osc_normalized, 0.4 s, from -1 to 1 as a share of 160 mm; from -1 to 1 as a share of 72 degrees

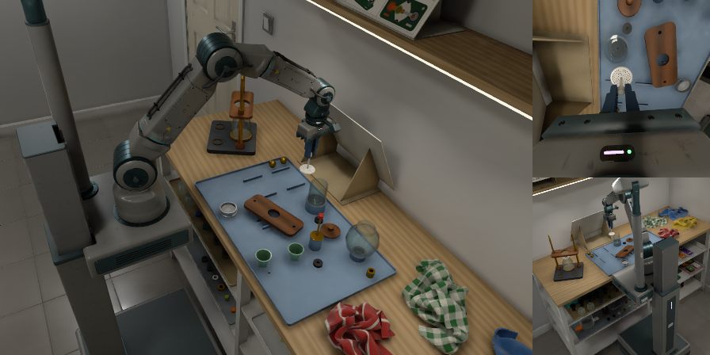R 610 -82 217, -1 0 -100, -99 -17 1, 13. Base. Camera -140 -964 1024, 43 65 -63, 86 -51 7

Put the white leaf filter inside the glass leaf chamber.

[0.032, 0.016, -0.024, 0.000, 0.000, 0.000, 0.85, 0.000, 0.000, 0.000]
